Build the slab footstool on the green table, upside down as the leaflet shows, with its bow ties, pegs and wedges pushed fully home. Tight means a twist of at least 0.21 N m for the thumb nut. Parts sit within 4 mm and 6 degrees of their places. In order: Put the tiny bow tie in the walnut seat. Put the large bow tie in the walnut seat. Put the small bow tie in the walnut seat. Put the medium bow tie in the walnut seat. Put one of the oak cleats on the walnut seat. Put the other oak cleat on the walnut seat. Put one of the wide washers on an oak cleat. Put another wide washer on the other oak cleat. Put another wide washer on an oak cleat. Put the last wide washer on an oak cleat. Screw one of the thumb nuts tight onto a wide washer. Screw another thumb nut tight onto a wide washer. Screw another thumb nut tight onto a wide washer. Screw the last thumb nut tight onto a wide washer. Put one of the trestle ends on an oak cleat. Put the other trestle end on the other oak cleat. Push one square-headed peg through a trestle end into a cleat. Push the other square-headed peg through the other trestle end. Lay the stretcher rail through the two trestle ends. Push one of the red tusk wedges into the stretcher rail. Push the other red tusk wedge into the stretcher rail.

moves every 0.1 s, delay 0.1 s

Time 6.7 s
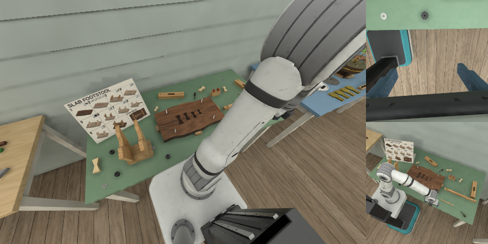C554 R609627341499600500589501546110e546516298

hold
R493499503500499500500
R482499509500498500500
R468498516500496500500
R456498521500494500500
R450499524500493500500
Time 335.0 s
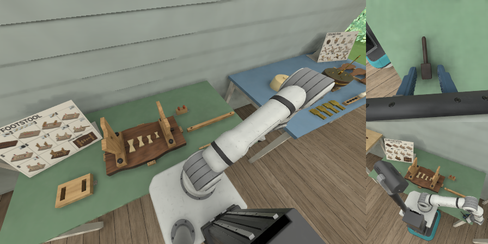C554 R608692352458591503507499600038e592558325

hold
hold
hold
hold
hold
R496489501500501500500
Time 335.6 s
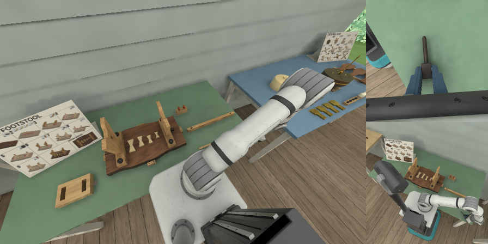C554 R608692352458591503507499600017e591558325

R490478504500503500500
R475475510500507500500
R460477516500511500500
R451478520500514500500
R449478520500515500500
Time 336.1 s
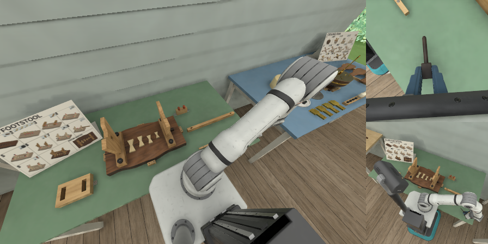C554 R595681357459591508519500598017e579545325

R449478520501515501500
R449477520501514501500
R449477520500514501500
R449477520500515501500
R449478521501515501500
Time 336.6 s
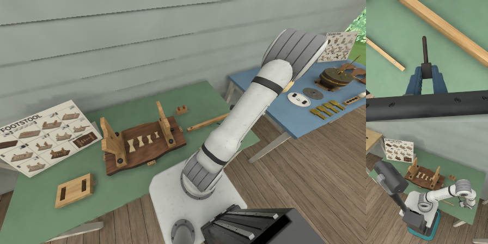C554 R568669368463591519545500589017e559531325

R449478520501515501500
R449477520501515501500
R449477520500515501500
R449477520500515501500
R449477521501515501500
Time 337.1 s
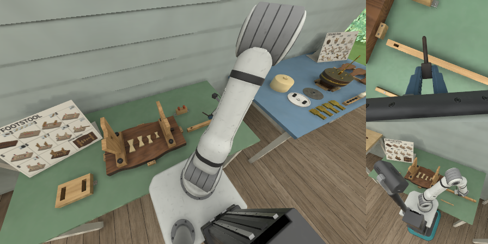C554 R541657378470591529568500573017e537521320

R449477520501515501500
R450477519500516501500
R451478519500516501500
R452478519501515500500
R458481516501513500500
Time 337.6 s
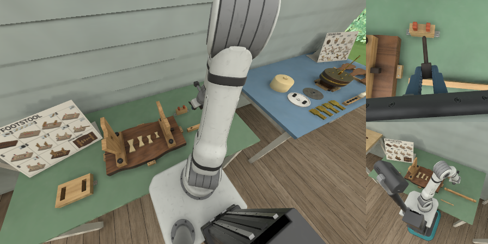C554 R514646388479591536587500550017e520516312

R465483514500511501500
R470485512500510501500
R470486512500510501500
R469486511500511501500
R470486510500511501500
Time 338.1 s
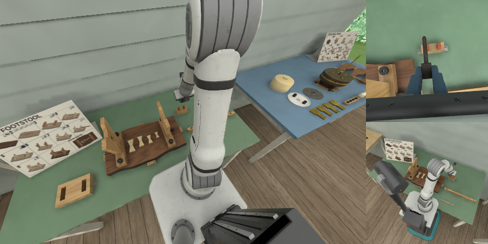C554 R496638395487591540595499532017e513515309

R468486509500511500500
R463485508500513500500
R459484507500514501500
R454484502500516501500
R450483496500518501500
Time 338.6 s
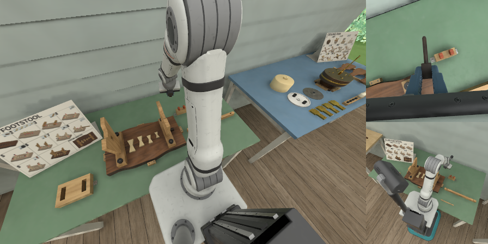C554 R476630399496591542600499509017e505516309

R447484488500519501500
R448487481500519501500
R451490474500518501500
R453492468500517501500
R456494463500516501500
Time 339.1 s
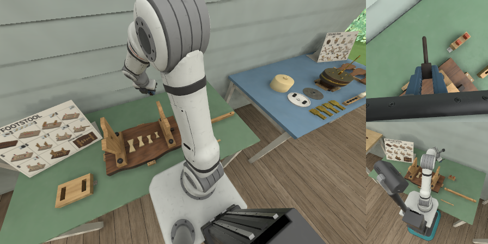C554 R449623390511590541597500476017e493518307

R459495460500516500500
R460497459500515500500
R460498458499515501500
R460498457499515501500
R461497457499515501500
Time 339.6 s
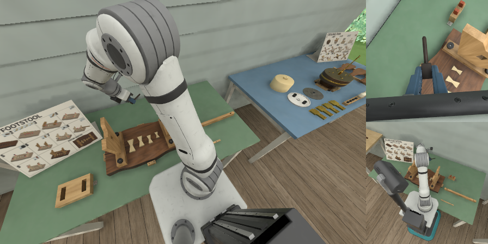C554 R427620368522590537586500449017e481521302

R460497457499515500500
R460498457499515500500
R460499457500515500500
R460501457500515501500
R460504457500514501500
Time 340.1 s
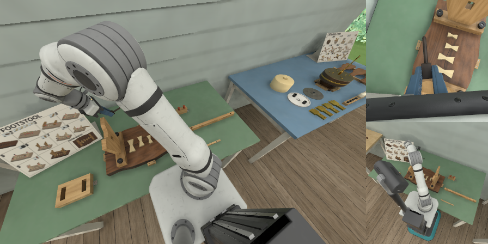C554 R405619345531590530569500427017e465528298

R460508458499514500500
R461515459499513500500
R463523461499512501500
R468533466500510501500
R473542473500508500500
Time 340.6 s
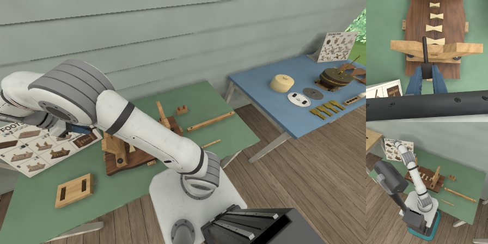C554 R385627323537590521549500413017e447542293

R480550482500506500500
R487555489500504501500
R493558496
R496558501499501501500
R499557505
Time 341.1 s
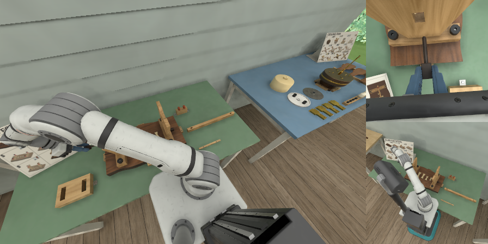C554 R377655316539590518542500409017e434559293

R502555507500501501500
R503546507
R503534506
R502519504500500500500
hold
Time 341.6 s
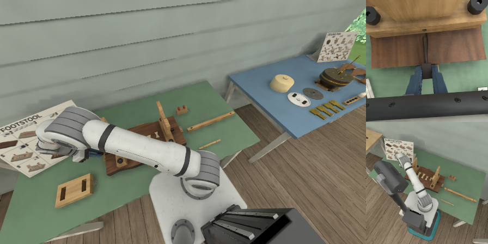C554 R378679319539590517540500408017e429570296

hold
hold
R504500500
R508500500499501500500
R510500502
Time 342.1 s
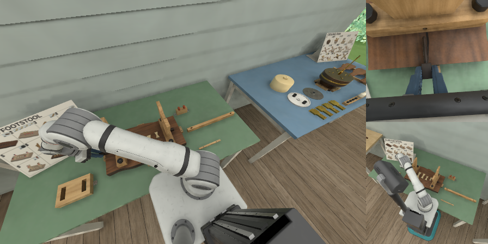C554 R379680319539590517540500408017e429569296

R510499503
R510500504
R510499504
R511500505
R512500505
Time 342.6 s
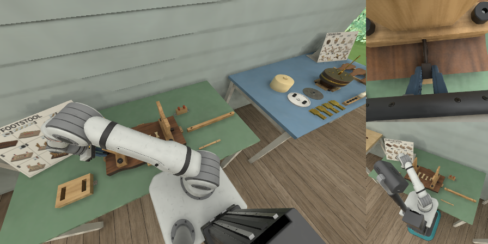C554 R384680321539591516540499408017e431565298

R512500505
R511499505
R511499505
R511500505
R512500504
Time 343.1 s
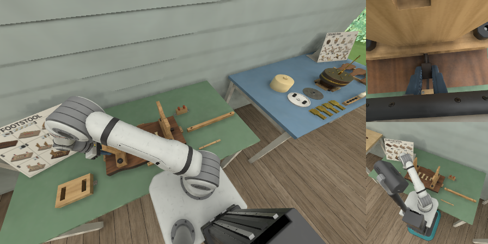C554 R390680324539591516539499408017e434562299

R511500504
R507500503
hold
hold
R502499501
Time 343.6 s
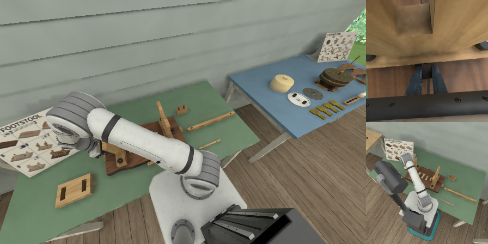C554 R394680325538591516540500408017e435560300

R500500500500500499518
hold
hold
hold
R500499500
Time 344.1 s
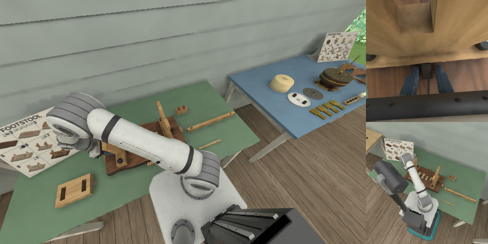C554 R393680325539591516540499408035e435561300

hold
R499498500
R495489498
R490477496
R489462497
R490452499
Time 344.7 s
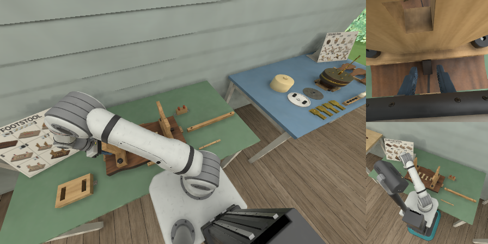C554 R390673324539591516540499408035e437557299

R491445502
R492443503500499500506
R493442504
R495442505500499500500
R501443509501496499500
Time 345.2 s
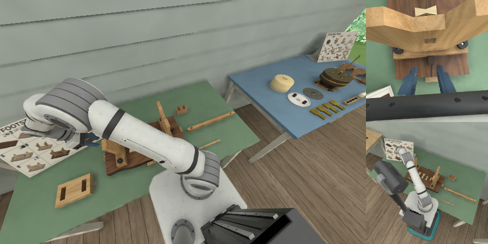C554 R386644325538591516541499409041e445546297

R509445514501493499500
R519450520501488498500
R529457525501485498500
R536466528501482498500
R541472531502480498500
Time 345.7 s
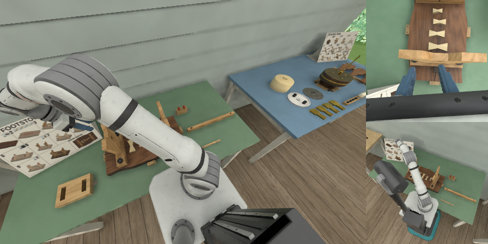C554 R395617335536590525558500419041e461531297

R545479532502479498500
R547484532502479498500
R547487531503478498500
R546488531503478498500
R547488531503479498500
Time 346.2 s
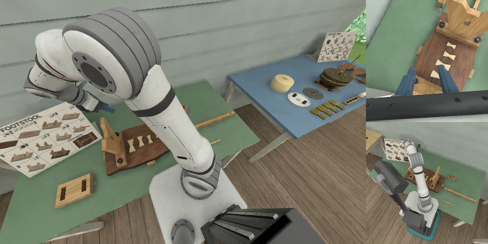C554 R419608352525588541585500448041e486518294

R547489532503479498500
R547490531503478499500
R548491530502478499500
R549494528502479499500
R549497527503480499500
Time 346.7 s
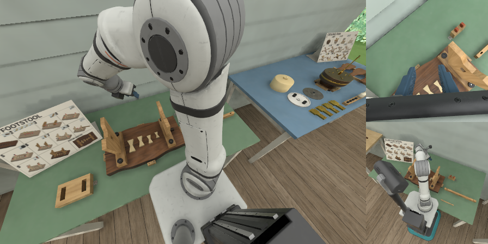C554 R444603369508586551599500486041e509512287

R550501525503480500500
R550503522503481500500
R546505519502483500500
R541507516502485499500
R538509514502487499500
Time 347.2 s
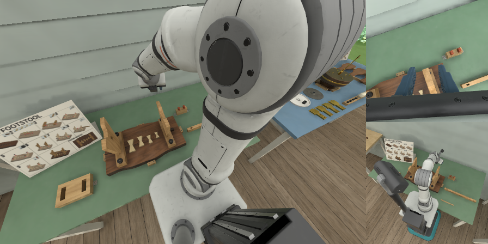C554 R470604381488583554598501521041e519511278

R535510511501489500500
R531510510501490500500
R530510509501490500500
R531511509501490500500
R532512508502490500500
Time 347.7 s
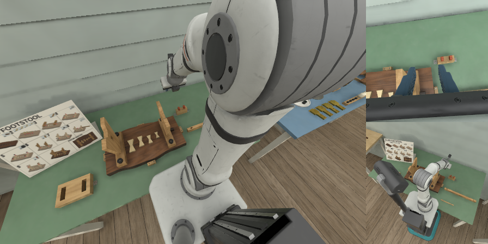C554 R488609387477582552592501539041e519511280

R532513508502490500500
R537515509501489500500
R544518510501487500500
R549520511502485500500
R550521512502485500500
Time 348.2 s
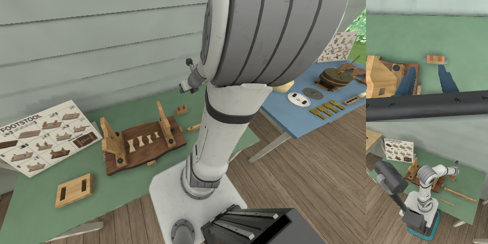C554 R508618391465581548582501558041e521512293

R551521512502485500500
R551521511501484500500
R551522510501484500500
R550523510501484501500
R550525510501483501500
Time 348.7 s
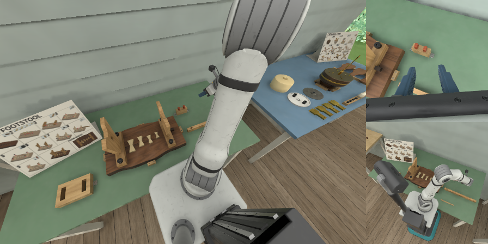C554 R535629397451579538561500579041e537520316

R549526509501482501500
R547529508501480501500
R546532507501479502500
R544536505501477502500
R541539504500475502500
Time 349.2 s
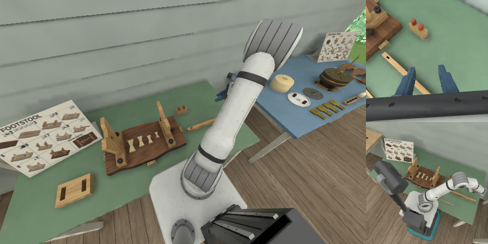C554 R561645402437576519528500596041e560539336

R538541503500474502500
R538542503500474503500
R538542502500474503500
R537540502499475502500
R531534502499478501500
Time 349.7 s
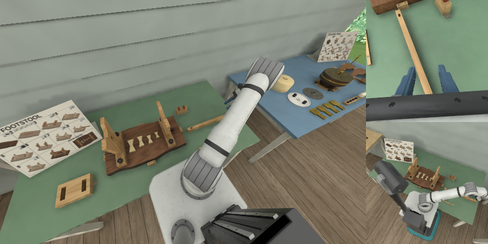C554 R582667403432572486480500598041e576573353

R524526502500483501500
R514515501500490501500
R505506500
hold
hold
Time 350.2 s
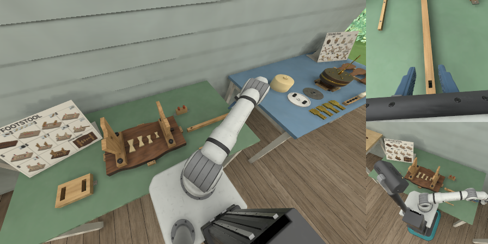C554 R591676403435570471459500591041e579588357

R500507501
R500516502
R499522502
R499523501
R499521501
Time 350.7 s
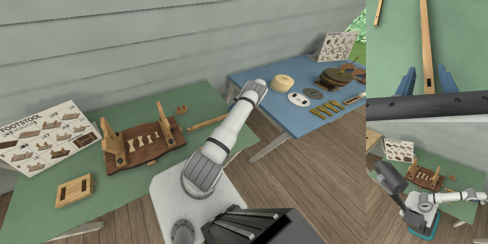C554 R590683404435570471460500592041e580595358

R499519501501500499500
R499513501
R499508500
R500503500500500500500
hold
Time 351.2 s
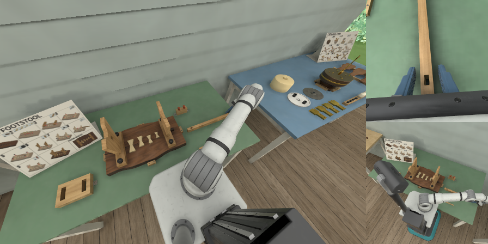C554 R590691404436571472460500592041e580599358

hold
R500500500500500500460
hold
hold
hold
hold
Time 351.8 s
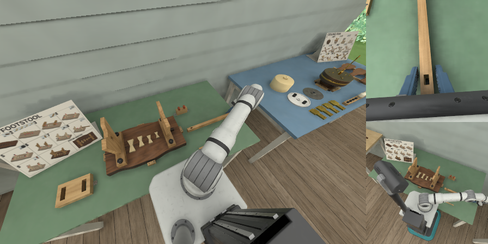C554 R590691404436571472460500591022e580599358

hold
hold
hold
R500491500
R499480500
R494469499
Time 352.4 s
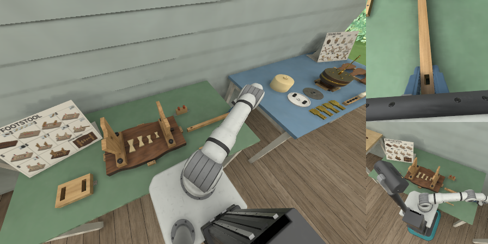C554 R590687404436572472460500592020e579595358

R489464497
R485459497499500502500
R482456497
R480457496
R478458495
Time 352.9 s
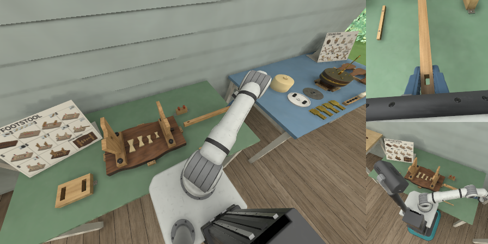C554 R582666403436571472460500592020e574574355

R475460495
R472462495
R470470494
R469479494
R473493495
